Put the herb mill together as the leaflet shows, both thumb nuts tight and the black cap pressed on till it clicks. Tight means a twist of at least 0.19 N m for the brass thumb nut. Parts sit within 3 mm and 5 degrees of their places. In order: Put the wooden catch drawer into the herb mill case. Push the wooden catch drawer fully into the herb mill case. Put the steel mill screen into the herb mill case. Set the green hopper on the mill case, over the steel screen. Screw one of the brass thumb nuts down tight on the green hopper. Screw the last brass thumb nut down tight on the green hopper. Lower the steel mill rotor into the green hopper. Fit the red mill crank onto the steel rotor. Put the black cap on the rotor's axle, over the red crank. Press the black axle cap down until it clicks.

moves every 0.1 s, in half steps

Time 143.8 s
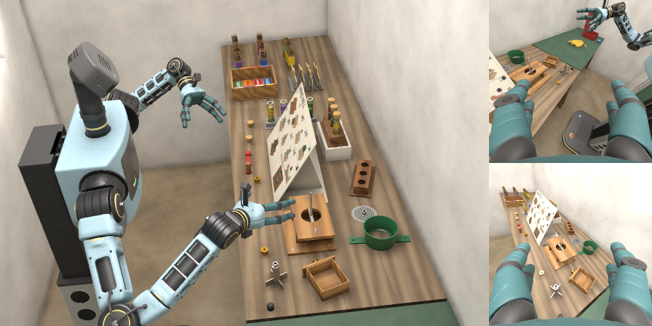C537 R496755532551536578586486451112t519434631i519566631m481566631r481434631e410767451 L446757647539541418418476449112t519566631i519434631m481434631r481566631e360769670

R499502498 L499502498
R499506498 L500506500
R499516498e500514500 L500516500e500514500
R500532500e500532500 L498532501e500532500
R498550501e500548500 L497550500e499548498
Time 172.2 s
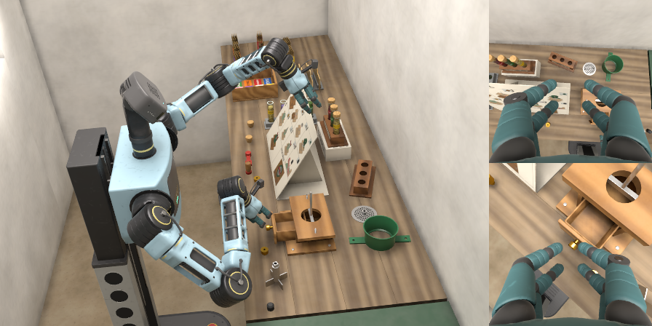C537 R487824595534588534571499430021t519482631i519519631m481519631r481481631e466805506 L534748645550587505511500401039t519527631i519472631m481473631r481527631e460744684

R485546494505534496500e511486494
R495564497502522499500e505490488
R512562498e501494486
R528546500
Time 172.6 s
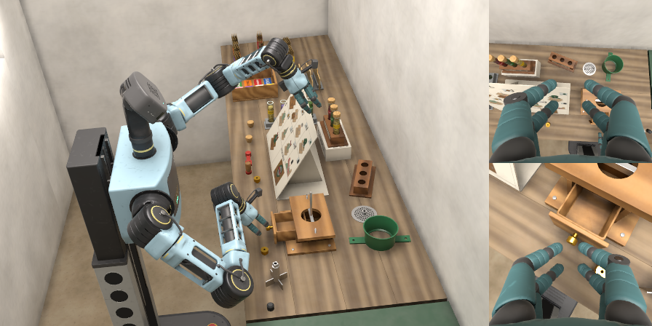C537 R486833595541587528557500418021t519482631i519519631m481519631r481481631e467803505 L534748645550587505511500401039t519527631i519472631m481473631r481527631e460744683

R540526501
R547512503
R549506503
R549502503
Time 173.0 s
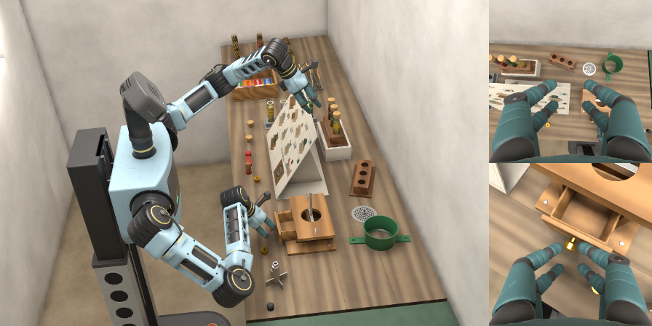C537 R493836595541587528557500417021t519482631i519519631m481519631r481481631e468802505 L534748645550587505511500401039t519527631i519472631m481473631r481527631e460744684

R549502503502500499500
R548500502
R545500501
R540500501
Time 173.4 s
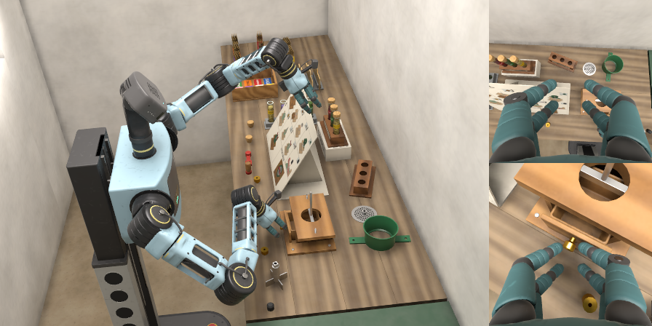C537 R501836596541587528556500417021t519482631i519519631m481519631r481481631e470800505 L534748645550587505511500401039t519527631i519472631m481473631r481527631e460744684

R527502501
hold
hold
hold
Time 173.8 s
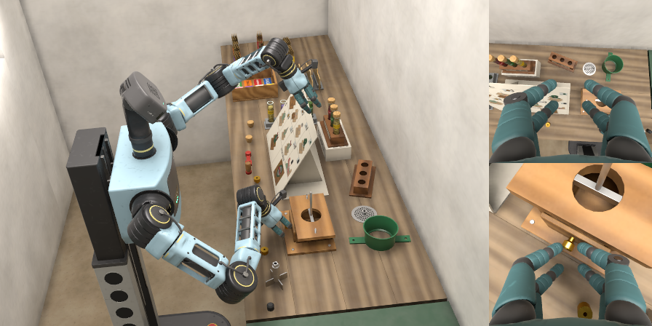C537 R505836596541587528556500417019t519482631i519517631m481519631r481481631e470799505 L534748645550587505511500401039t519527631i519472631m481473631r481527631e460744684

Ri500502500
Ri500503500
R490496500t500493500i500510500m500506500r500494500
R470488499i500512501
R458466496t500495500i500512501
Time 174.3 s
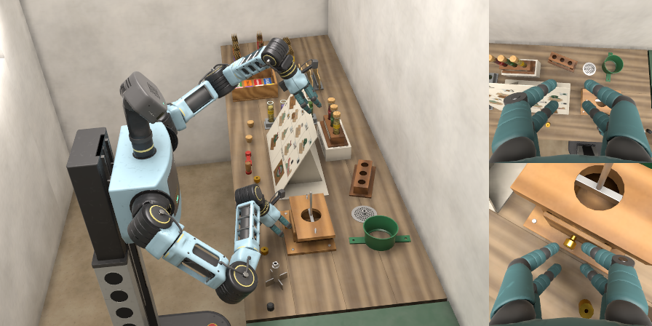C537 R502835596542586528556500417033t519476631i519525631m481524631r481477631e470800505 L535748645550587505511500401039t519527631i519472631m481473631r481527631e460744684

R457438492i500505500
R482414481500496500500i500499500
R518406462500490500500r500499500
R551406442500484500500i500497500
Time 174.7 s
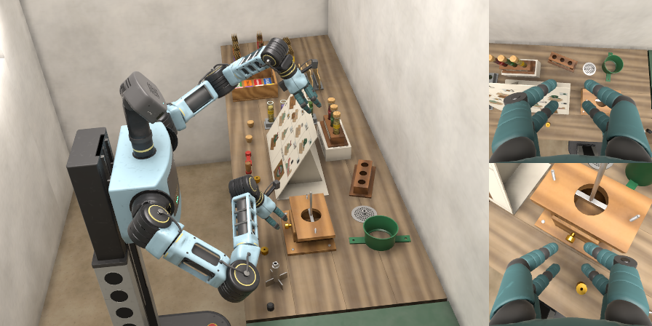C537 R500823593541586529558500419035t519475631i519527631m481525631r481475631e472796503 L534748645550587505511500401039t519527631i519472631m481473631r481527631e460744684

R572410430500480500500e506452438
R585414427502478499500
R594418432502474499500
R606422449502472499500
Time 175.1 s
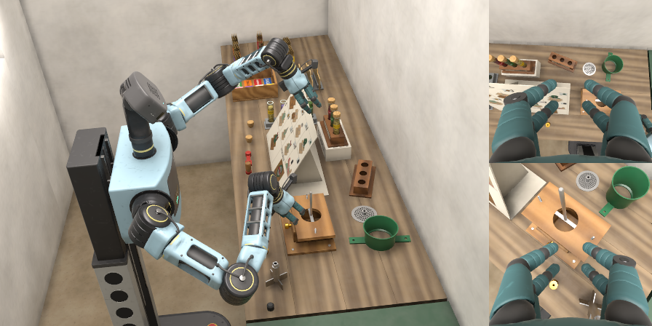C537 R513809582537586535568500426034t519475631i519525631m481525631r481475631e473788494 L534748645550587505511500401039t519527631i519472631m481473631r481527631e460744684

R616428471502468499500
R624440499502466496500
R625454529502466496500
R619470552502468496500
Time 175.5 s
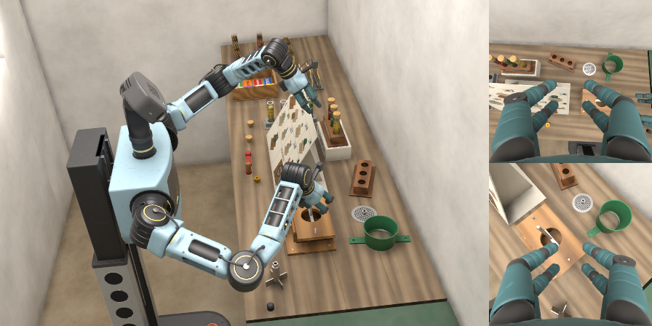C537 R533798580530586542580501440034t519475631i519525631m481525631r481475631e478780497 L535748645550587505511500401039t519527631i519472631m481473631r481527631e460744684

R607482567502470496500
R586492566502476496500
R563498557502482496500
R539502538500488497500
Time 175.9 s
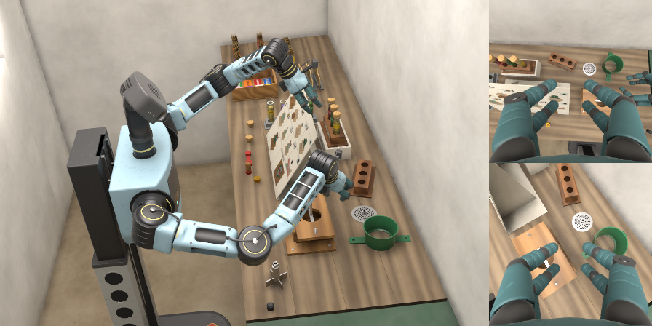C537 R549796591523585547589501454034t519475631i519525631m481525631r481475631e484773513 L535748645550587505511500401039t519527631i519472631m481473631r481527631e460744684

hold
hold
R500502503
hold
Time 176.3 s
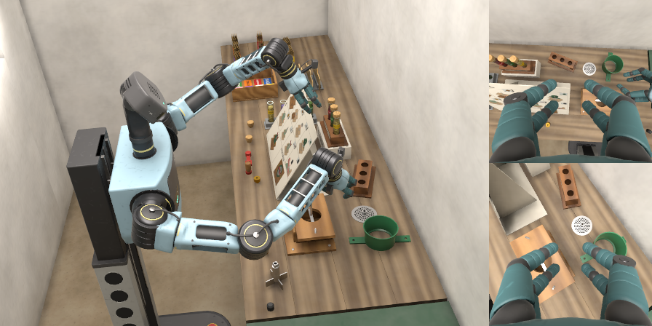C537 R551796593523585548590500456034t519475631i519525631m481525631r481475631e485772517 L534748645550587505511500401039t519527631i519472631m481473631r481527631e460744684

hold
hold
R497502500 B506506500
B517515500
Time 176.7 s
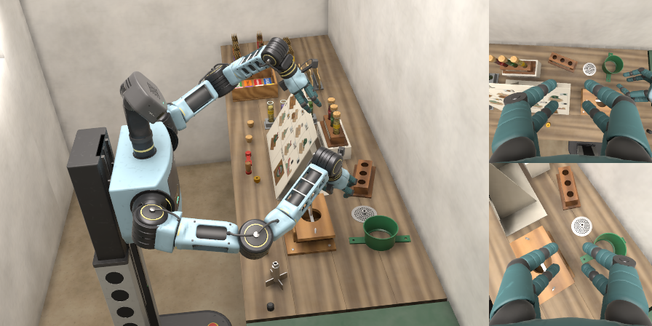C537 R552795594524585548590500456034t519475631i519525631m481525631r481475631e485772518 L535747646550586506511500401039t519527631i519472631m481473631r481527631e461744684

B529526500
B537533501
B541537501
B541537501
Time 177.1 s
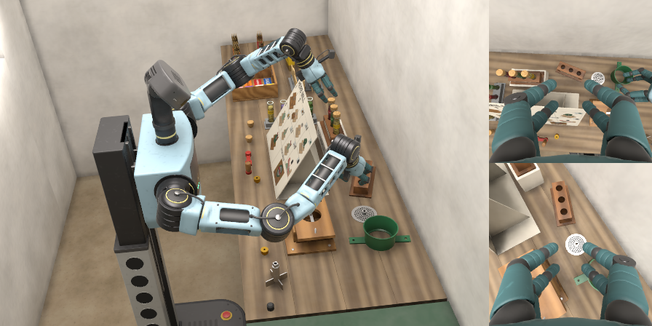C537 R568796611523585548590500456034t519475631i519525631m481525631r481475631e499772532 L551748663550587505511500401039t519527631i519472631m481473631r481527631e474744698

B537534500
B530527500
B519517500
hold
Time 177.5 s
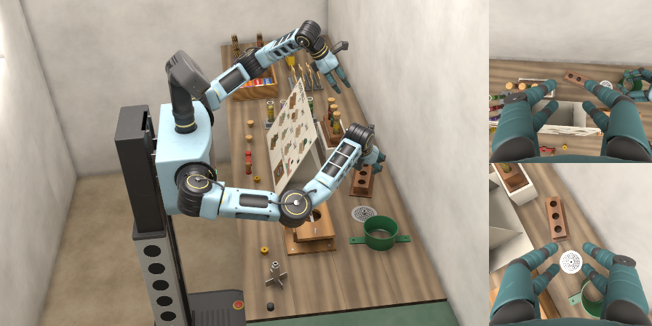C537 R578796622523585547590500456034t519475631i519525631m481525631r481475631e511772545 L562749674549587505511499401039t519527631i519472631m481473631r481527631e487744711

hold
hold
hold
hold
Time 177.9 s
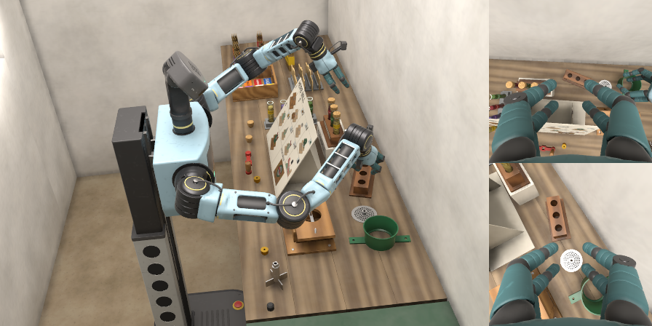C537 R577796621523585548590500456034t519475631i519525631m481525631r481475631e511772544 L561748673550587505511500401039t519527631i519472631m481473631r481527631e487744711

hold
hold
hold
hold
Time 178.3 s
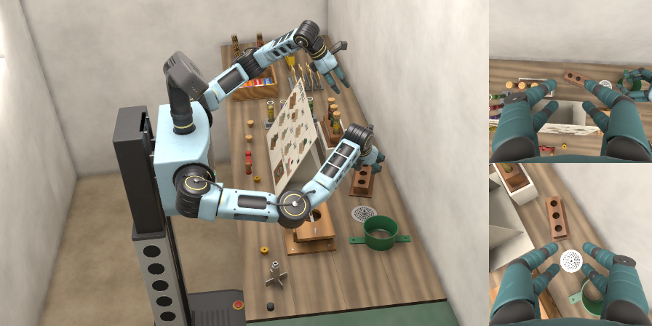C537 R577796621523585548590500456034t519475631i519525631m481525631r481475631e511772545 L561748673550587505511500401039t519527631i519472631m481473631r481527631e487744711

hold
R498520501
R498540501
R501570502
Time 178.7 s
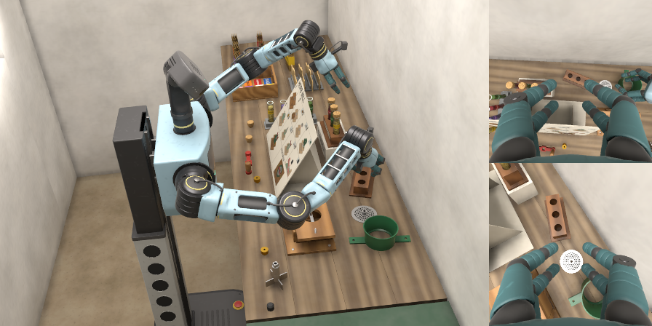C537 R577798621523585548590500456034t519475631i519525631m481525631r481475631e511773545 L561748673550587505511500401039t519527631i519472631m481473631r481527631e487744711

R503592503
R503608503
R503612503500498500500
R501606502
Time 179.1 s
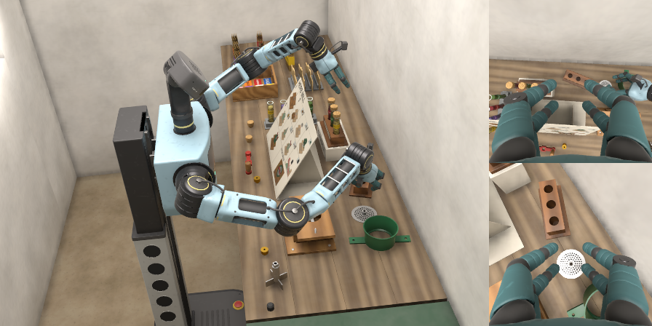C537 R578817622523585548590500456034t519475631i519525631m481525631r481475631e510780545 L561748673550587505511500401039t519527631i519472631m481473631r481527631e487744711

R500592500
R500572500
R497552500
R497532500
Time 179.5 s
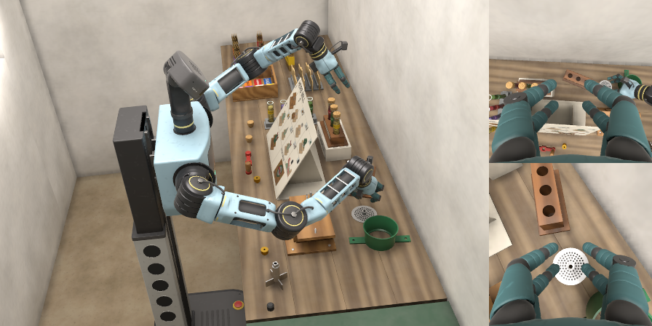C537 R579828622522585548590500457034t519475631i519525631m481525631r481475631e508784546 L561748673550587505511500401039t519527631i519472631m481473631r481527631e487744711

R497516500
hold
hold
hold
R497516497
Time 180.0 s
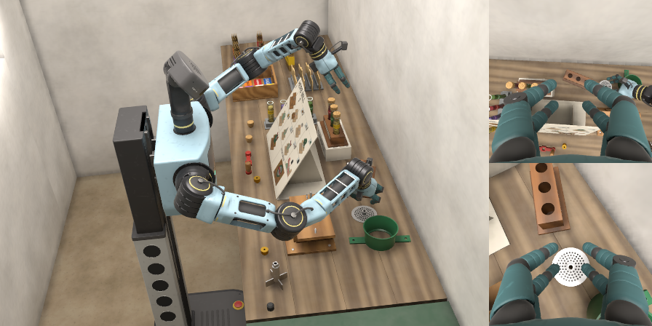C537 R579829622523585548590500457034t519475631i519525631m481525631r481475631e508785547 L561748673550587505511500401039t519527631i519472631m481473631r481527631e487744711

R497532497
R497546497
R497552497
R496550498500500497500
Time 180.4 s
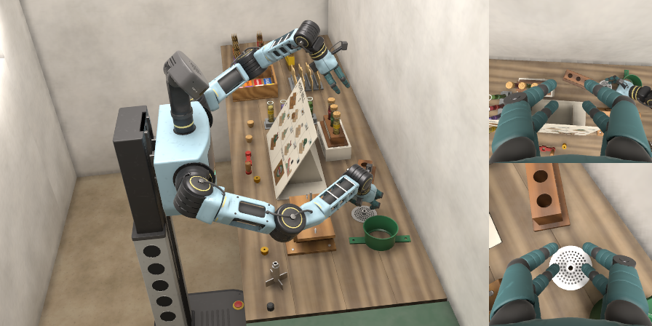C537 R579836622523585548590500457034t519475631i519525631m481525631r481475631e507787547 L561748673550587505511500401039t519527631i519472631m481473631r481527631e487744711

R497544497
R499528498
hold
hold
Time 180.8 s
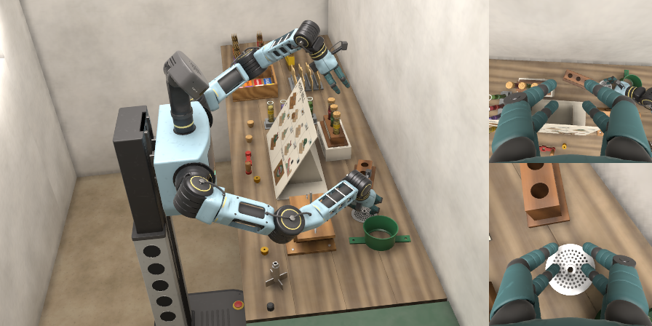C537 R579841622523585548590499457034t519475631i519525631m481525631r481475631e506789548 L561748673550587505511500401039t519527631i519472631m481473631r481527631e487744711

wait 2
Rm500493500r500507500
Rm500489497r500511497
Rm500489497r500511497
Rm500489497r500511497
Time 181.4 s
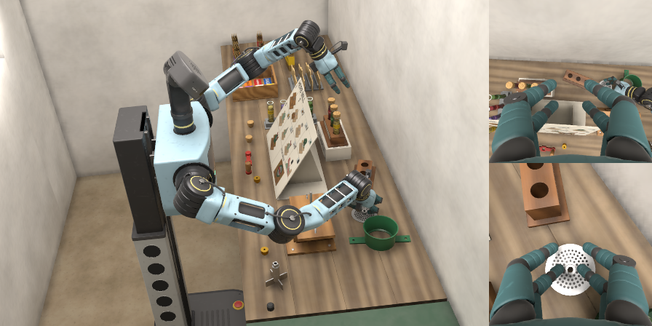C537 R579841622524585548590499457034t519475631i519525631m481516629r481484629e506789548 L561748673550587505511500401039t519527631i519472631m481473631r481527631e487744711

Rm500491498r500509498
Rm500492497r500509497
Rm500491496r500510496
hold
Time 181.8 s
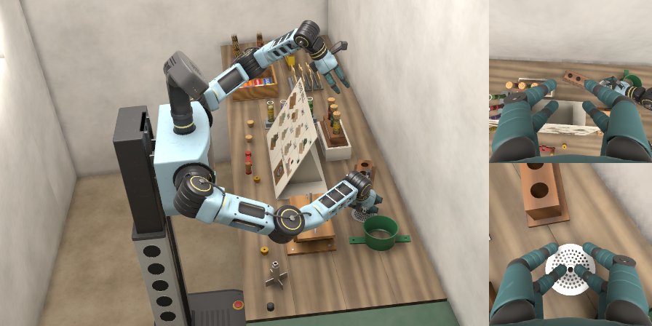C537 R579841622524585548590499457034t519475631i519525631m481513629r481487629e506789548 L561748673550587505511500401039t519527631i519472631m481473631r481527631e487744711

Rm500491497
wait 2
R497480500
R496458498
R486428496500502500500
